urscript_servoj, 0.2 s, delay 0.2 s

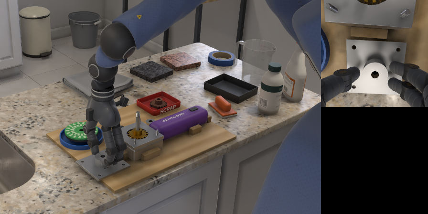R joints 130 3 -120 106 -51 30 14, 652 150 963, 0 1 -100, -100 1 0, 48, tips 0 -36 177, 15 34 178, -15 35 178. Torso joints 566. Base. Camera -369 880 1784, 65 -60 -47, -66 -75 4
servoj([2.2644, 0.0475, -2.1029, 1.8547, -0.8960, 0.5280, 0.2465])
rq_move(174)
set_thumb([0.000, -0.036, 0.177])
set_index([0.015, 0.034, 0.178])
set_middle([-0.015, 0.035, 0.178])
set_torso([0.566])
set_base([0.000, 0.000, 0.0000])

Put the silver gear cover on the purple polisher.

servoj([2.2592, 0.0462, -2.1051, 1.8534, -0.8953, 0.5234, 0.2457])
rq_move(198)
set_thumb([0.000, -0.028, 0.177])
set_index([0.015, 0.025, 0.178])
set_middle([-0.015, 0.027, 0.178])
set_base([0.000, 0.000, -0.0001])
